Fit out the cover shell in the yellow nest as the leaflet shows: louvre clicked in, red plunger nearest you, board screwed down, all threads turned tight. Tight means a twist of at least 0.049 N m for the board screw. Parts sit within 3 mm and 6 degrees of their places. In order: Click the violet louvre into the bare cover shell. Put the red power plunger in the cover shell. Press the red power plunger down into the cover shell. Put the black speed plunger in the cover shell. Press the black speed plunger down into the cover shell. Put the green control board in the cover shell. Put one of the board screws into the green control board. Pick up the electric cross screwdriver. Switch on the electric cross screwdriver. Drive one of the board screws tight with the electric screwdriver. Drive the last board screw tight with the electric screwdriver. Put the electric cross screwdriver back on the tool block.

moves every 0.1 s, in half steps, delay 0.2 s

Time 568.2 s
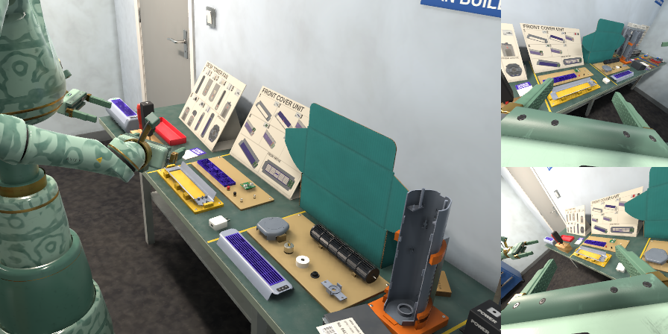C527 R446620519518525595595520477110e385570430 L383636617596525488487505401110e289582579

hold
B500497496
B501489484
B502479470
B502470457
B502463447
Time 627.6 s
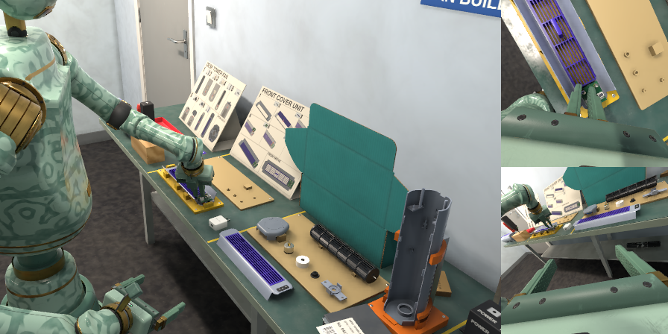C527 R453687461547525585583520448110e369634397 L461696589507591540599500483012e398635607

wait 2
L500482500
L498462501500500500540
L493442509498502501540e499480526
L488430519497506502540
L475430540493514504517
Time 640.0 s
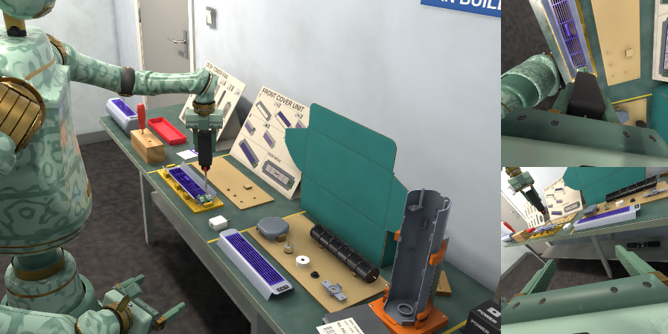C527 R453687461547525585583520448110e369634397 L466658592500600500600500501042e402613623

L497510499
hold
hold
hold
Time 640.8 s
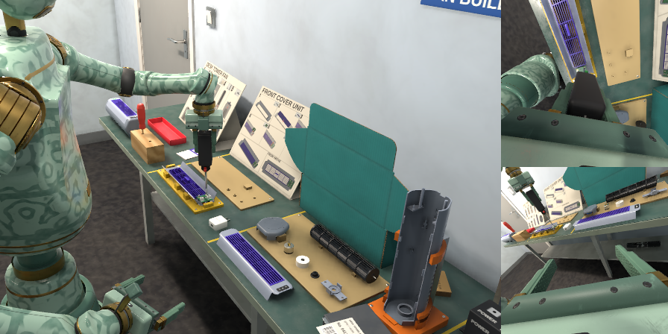C527 R453687461547525585583520448110e369634397 L466658592500600500600500501042e402613623

hold
hold
L500510500
hold
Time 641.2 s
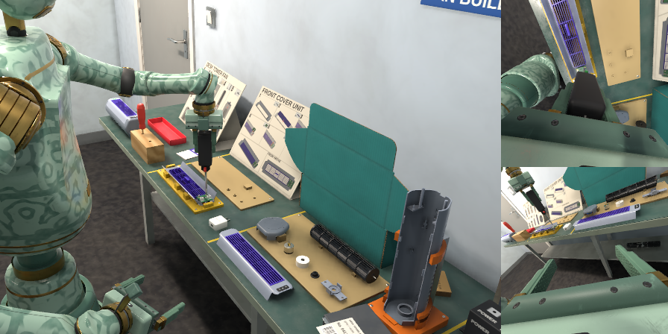C527 R453687461547525585583520448110e369634397 L466658592500600500600500501042e402613623

hold
hold
L498510501
hold
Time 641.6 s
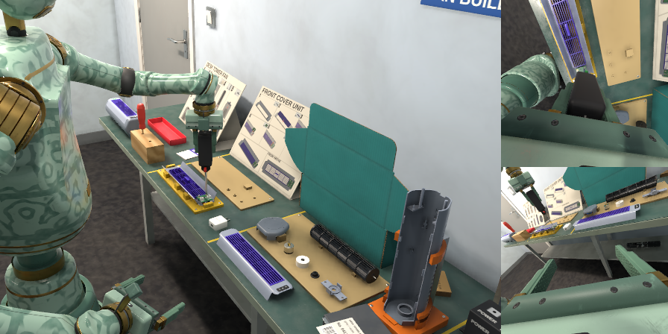C527 R453687461547525585583520448110e369634397 L466658592500600500600500501042e402613623

hold
hold
hold
hold
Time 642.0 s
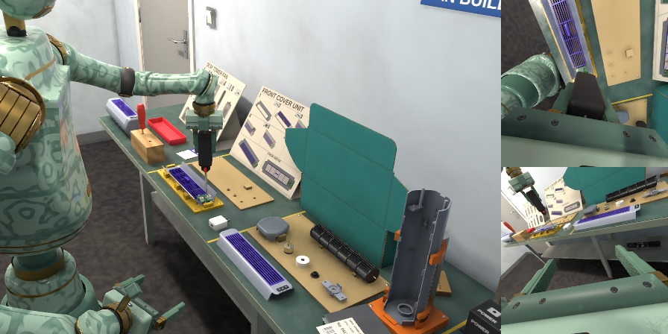C527 R453687461547525585583520448110e369634397 L466659592500600500600500501042e402613623

hold
hold
hold
hold
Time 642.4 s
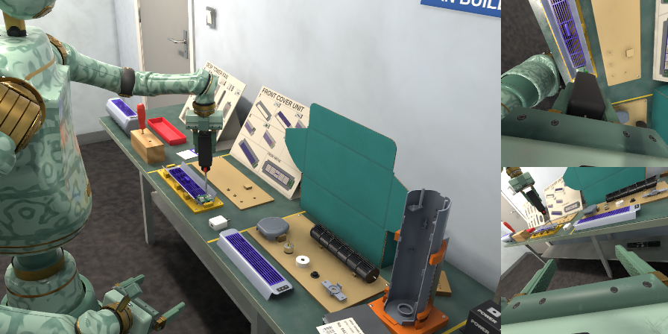C527 R453687461547525585583520448110e369634397 L466659592500600500600500501042e402613623

hold
hold
hold
hold
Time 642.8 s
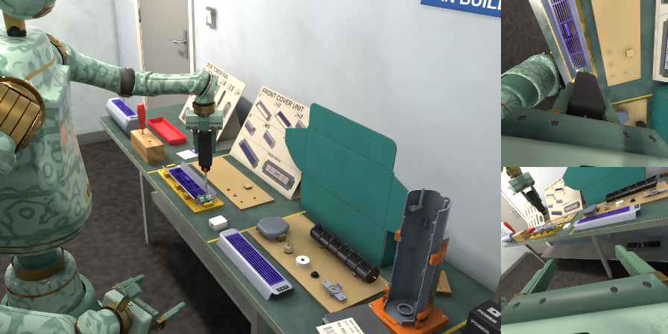C527 R453687461547525585583520448110e369634397 L466659592500600500600500502042e402613623

hold
hold
hold
hold
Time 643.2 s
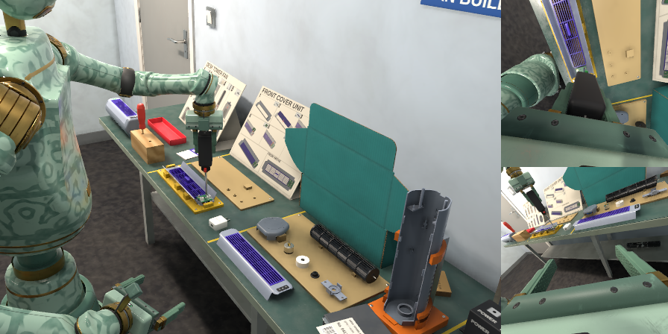C527 R453687461547525585583520448110e369634397 L466659592500600499600500503042e402613623

hold
L497504499500500500500
L498500501499496498500
L498500501500488500500
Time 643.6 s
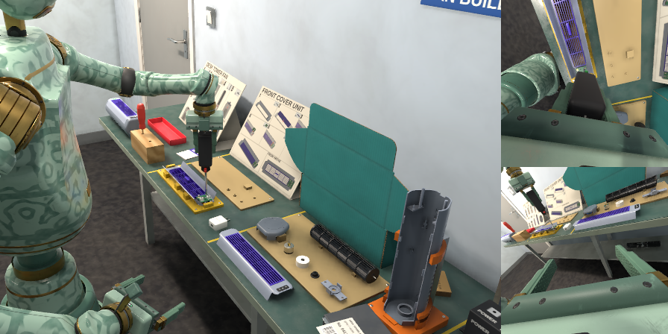C527 R453687461547525585583520448110e369634397 L466659592499600500600501504042e402613623

L500498500500484500500
L500492500500490500500
L499484498
L496472498
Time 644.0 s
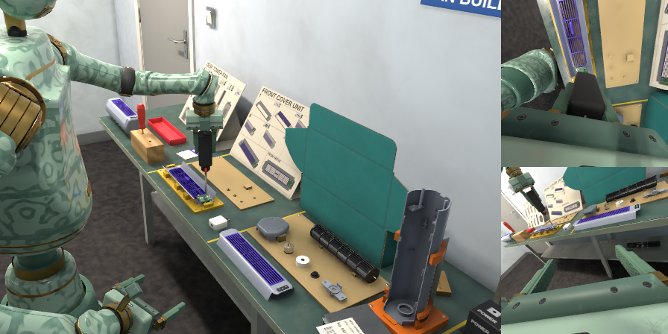C527 R453687461547525585583520448110e369634397 L466658592500600499599501513042e402612623

L492466495500504500500
L482474490500510500500
L474486483500514500500
L475494485500514500500
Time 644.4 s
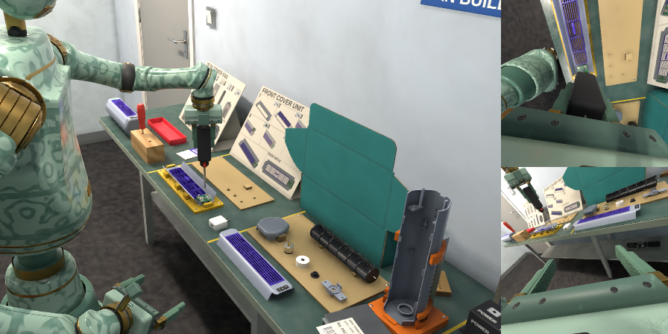C527 R453687461547525585583520448110e369634397 L464653591500600499600500509042e402609625

L482498490500510500500
hold
L496498498
hold
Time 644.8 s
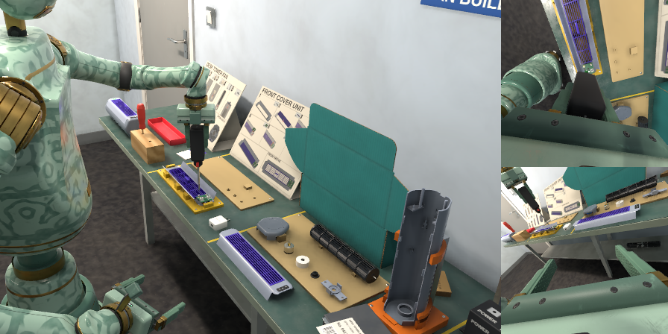C527 R453687461547525585583520448110e369634397 L460653588500600499600500502042e400609626

hold
hold
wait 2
L500506500500502500500
L499514498
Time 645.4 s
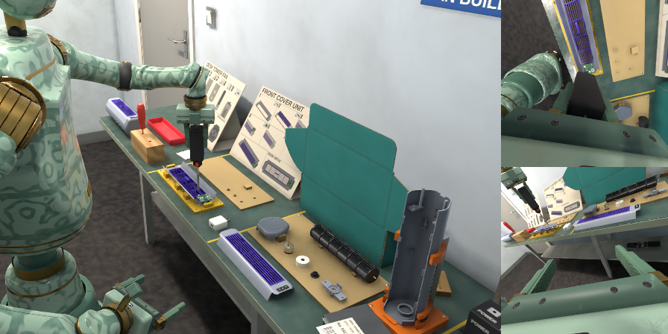C527 R453687461547525585583520448110e369634397 L460653588500600499600500502042e400609626

L499514498502502499500
L499512498
L499510498
L499508498
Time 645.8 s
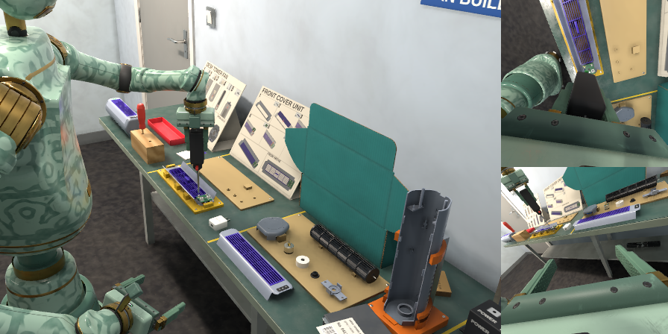C527 R453687461547525585583520448110e369634397 L460656588500600500600500500042e399611626

L500506500
L500506500e499512494
L500508500
L500510500
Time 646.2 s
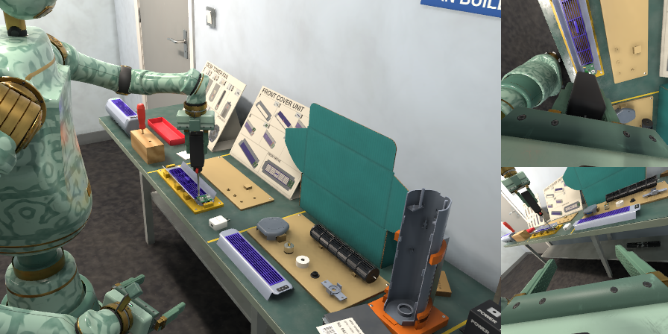C527 R453687461547525585583520448110e369634397 L460658588500600500600500500042e399613625

L498512501
hold
hold
hold
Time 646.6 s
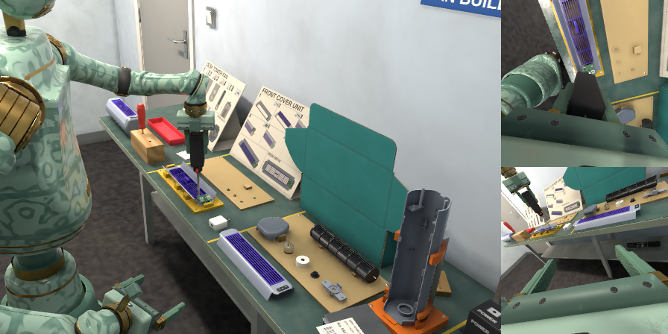C527 R453687461547525585583520448110e369634397 L460658588500600500600500500042e399613625

L500512500
hold
hold
L498512501
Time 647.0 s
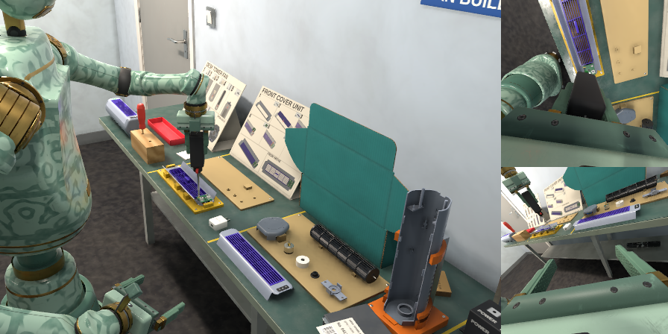C527 R453687461547525585583520448110e369634397 L460658588500600500600500500042e399613624

hold
L498512501
hold
L500512500
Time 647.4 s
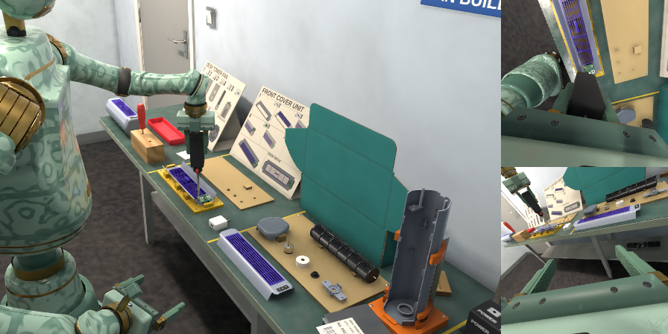C527 R453687461547525585583520448110e369634397 L460658588500600500600500500042e399613624

hold
hold
L498512501
hold
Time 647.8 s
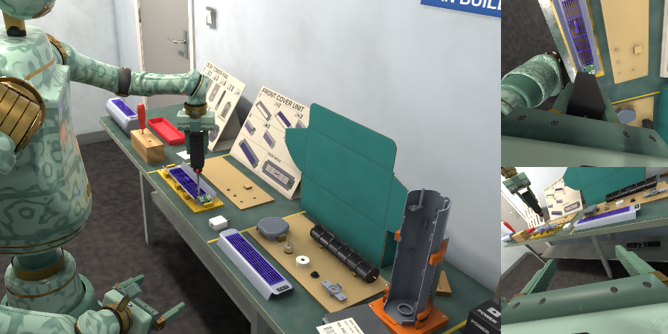C527 R453687461547525585583520448110e369634397 L460658588500600500600500500042e399613624

hold
L500512500
hold
hold
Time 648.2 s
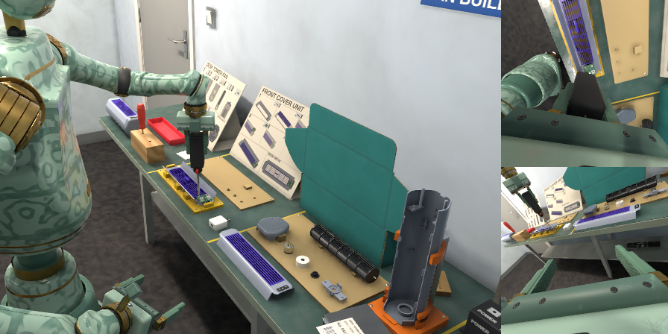C527 R453687461547525585583520448110e369634397 L460658588500600500600500500042e399613624

L498512501
hold
L498512501
hold
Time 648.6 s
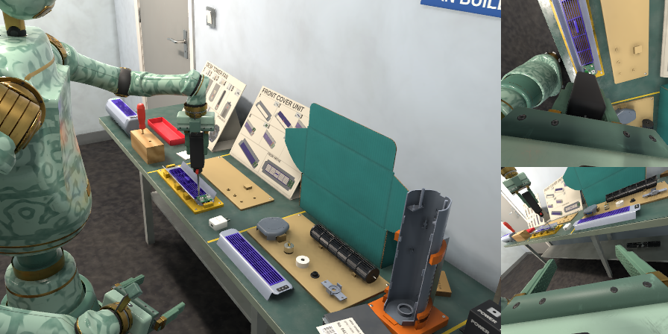C527 R453687461547525585583520448110e369634397 L460658588500600500600500500042e399613624

L500512500
hold
hold
hold
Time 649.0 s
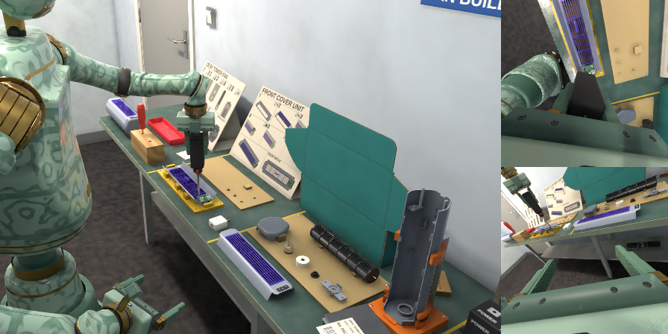C527 R453687461547525585583520448110e369634397 L460659588500600500600500501042e399614624

hold
hold
L498510501500502500500
hold
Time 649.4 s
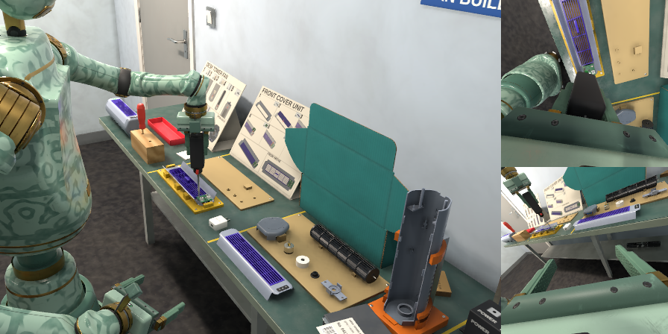C527 R453687461547525585583520448110e369634397 L460659588500600500600500501042e399614624

hold
hold
hold
L497506499500500500500
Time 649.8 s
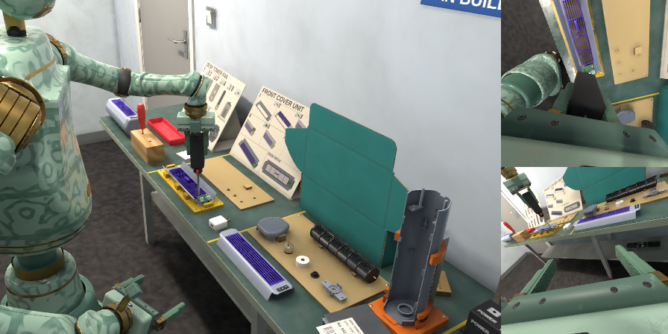C527 R453687461547525585583520448110e369634397 L460659588500600500600500502042e399613624

L497502499500494500500
L500500500500488500500
L500498500500486500500
L500490500500490500500
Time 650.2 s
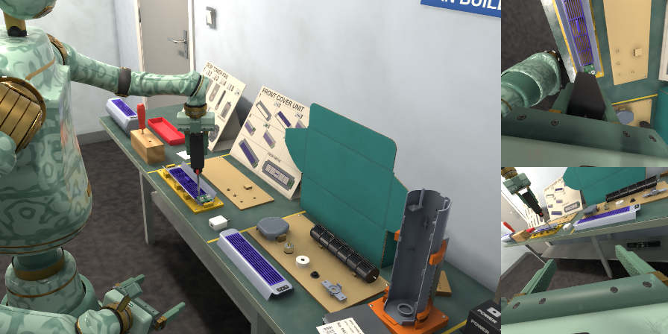C527 R453687461547525585583520448110e369634397 L460659588500600500600500507042e399613625

L498478501
L498458501
L498440504500502500500
L484432524500510500500
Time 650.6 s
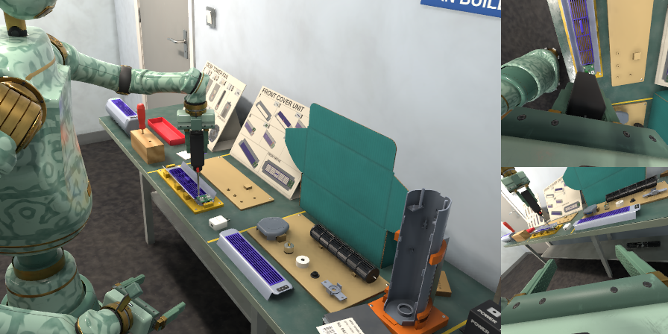C527 R453687461547525585583520448110e369634397 L460653588500600500599500511042e400610626

L467436547500518500500
L451458571500526500500
L441482586500534500500
L438496592500536500500e413492530
